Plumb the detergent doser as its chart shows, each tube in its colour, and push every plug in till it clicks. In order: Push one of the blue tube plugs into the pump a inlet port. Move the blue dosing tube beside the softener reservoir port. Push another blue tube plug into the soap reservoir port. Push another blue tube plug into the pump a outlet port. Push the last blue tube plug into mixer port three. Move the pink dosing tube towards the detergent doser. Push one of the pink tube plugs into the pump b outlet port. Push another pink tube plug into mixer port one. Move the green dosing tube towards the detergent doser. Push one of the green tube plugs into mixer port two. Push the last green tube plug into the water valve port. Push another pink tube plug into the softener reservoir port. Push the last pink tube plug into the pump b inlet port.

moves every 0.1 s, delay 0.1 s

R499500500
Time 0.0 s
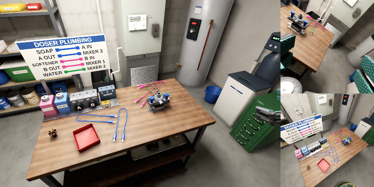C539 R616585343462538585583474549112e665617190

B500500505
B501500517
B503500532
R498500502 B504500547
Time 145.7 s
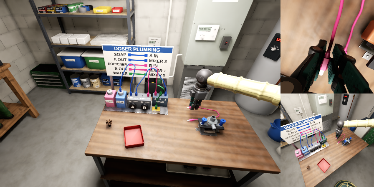C539 R589657416499600500509500400015e659580320

R482439506500491499500
R479436506500489500500
R479436505500488500500
R477437503499487500500
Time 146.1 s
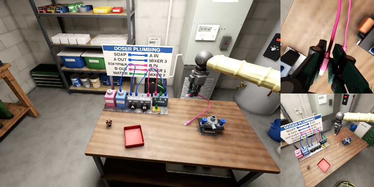C539 R582631418499600500523501403015e657573323

R474439499499487499500e486481515
R470443494500487499500e486482514
R465449488501487498500e486481513
R461458480503488494500e486483513
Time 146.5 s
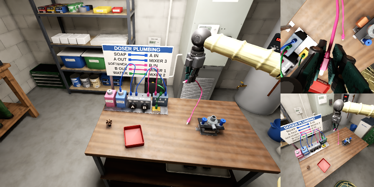C539 R570605417500600500542500409015e651564329

R459467475506489489500
R459479471511489483500
R460488469515489478500
R461495468519490474500
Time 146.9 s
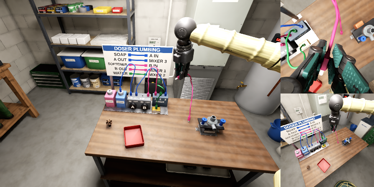C539 R553593406519597515557501418015e644556335

R462499470521491473500e463479526
R464501475521492475500e458482528
R465503480519493478500e454474526
R468503483518493480500e448458520
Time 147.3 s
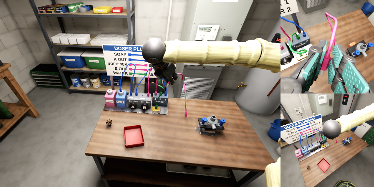C539 R535592393551570550569501428015e624543348

R470504487517494483500e445449514
R472503490515495485500e441449510
R473503492514495486500e435449506
R473504495514495488500e432454503
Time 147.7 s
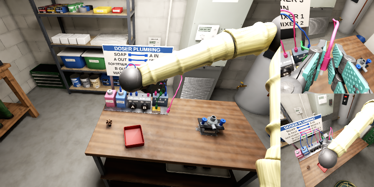C539 R524594389559545567575501433015e605527353

R473505497513494489500e430462501
R472506498513494489500e426468500
R469507501513494490500e421474498
R460511506513492491500e418486499
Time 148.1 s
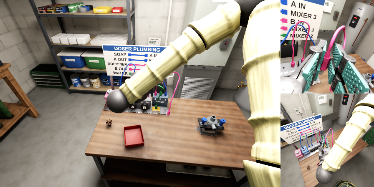C539 R512596388558519579580501440015e574509353

R452514512512490491500e418498500
R447520518509489494500e431510503
R445524524505488497500e447519506
R447528529501488499500e460525508
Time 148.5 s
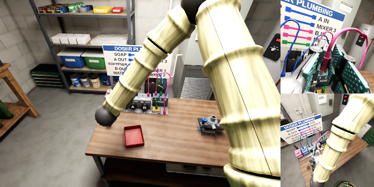C539 R491603395547499588588500453015e540507353

R450530532499489500500e465525507
R452531534499491500500
R452531536499493500500
R453531537
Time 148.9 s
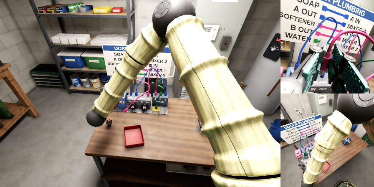C539 R467618411534498594594500465015e519523358

R454528538
R455523538
R459518537e474530501
R471514536e481525501
